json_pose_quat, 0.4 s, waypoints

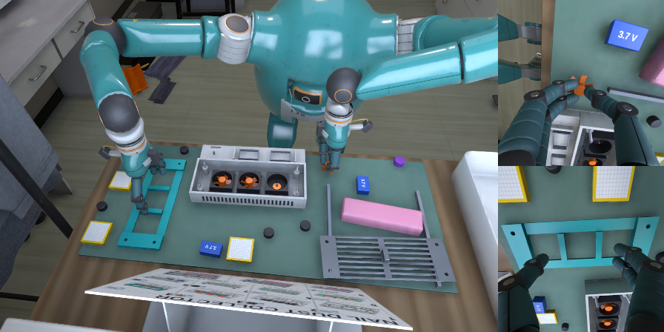R 498 -385 860, -1 1 -100, -100 0 1, 97, tips 0 -58 145, 12 56 146, -12 56 147. L 366 35 844, 0 1 -100, 99 15 0, 7, tips 0 13 145, 12 -12 146, -12 -10 146. Base. Camera 966 -76 1519, -64 -10 -76, -11 99 -3
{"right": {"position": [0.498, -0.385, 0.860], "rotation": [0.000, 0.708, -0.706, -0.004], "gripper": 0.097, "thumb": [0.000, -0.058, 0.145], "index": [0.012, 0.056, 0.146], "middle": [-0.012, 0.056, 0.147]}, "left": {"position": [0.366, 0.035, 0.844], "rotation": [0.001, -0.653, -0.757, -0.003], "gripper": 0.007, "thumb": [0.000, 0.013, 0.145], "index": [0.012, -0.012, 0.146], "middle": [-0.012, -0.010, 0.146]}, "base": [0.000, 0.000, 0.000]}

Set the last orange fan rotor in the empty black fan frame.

{"right": {"gripper": 0.098, "index": [0.012, 0.057, 0.146], "middle": [-0.012, 0.056, 0.146]}, "left": {"position": [0.394, -0.017, 0.894], "rotation": [0.003, -0.650, -0.760, 0.002], "gripper": 0.000, "thumb": [0.000, 0.002, 0.140], "index": [0.012, -0.004, 0.143], "middle": [-0.012, -0.003, 0.143]}, "base": [0.000, 0.000, -0.001]}
